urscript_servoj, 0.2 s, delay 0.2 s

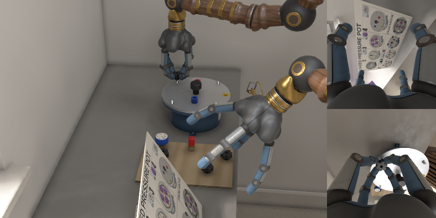R joints 32 16 1 78 0 -94 -156, 566 -556 147, 0 0 -100, -54 84 0, 32, tips 0 -25 178, 22 0 178, 0 26 178, -24 0 178. L joints 78 48 -131 126 -2 -70 119, 556 149 291, 64 -9 -76, -54 -76 -37, 195, tips 0 110 179, 110 0 179, 0 -110 179, -110 0 179. Torso joints 630. Base. Camera 810 1204 1078, -9 -85 -52, -99 12 -2
servoj([0.5656, 0.2750, 0.0162, 1.3653, -0.0026, -1.6358, -2.7209]) # right
rq_move(213) # right
set_thumb([0.000, -0.025, 0.178]) # right
set_index([0.022, 0.000, 0.178]) # right
set_middle([0.000, 0.026, 0.178]) # right
set_ring([-0.024, 0.000, 0.178]) # right
servoj([1.3527, 0.8341, -2.2931, 2.2031, -0.0320, -1.2157, 2.0852]) # left
rq_move(0) # left
set_thumb([0.000, 0.110, 0.179]) # left
set_index([0.110, 0.000, 0.179]) # left
set_middle([0.000, -0.110, 0.179]) # left
set_ring([-0.110, 0.000, 0.179]) # left
set_torso([0.630])
set_base([0.000, 0.000, 0.0000])

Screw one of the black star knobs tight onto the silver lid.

servoj([0.5659, 0.2759, 0.0157, 1.3414, -0.0026, -1.6112, -2.7207]) # right
rq_move(232) # right
set_thumb([0.000, -0.013, 0.172]) # right
set_index([0.003, -0.001, 0.168]) # right
set_middle([-0.001, 0.008, 0.169]) # right
set_ring([-0.005, -0.001, 0.167]) # right
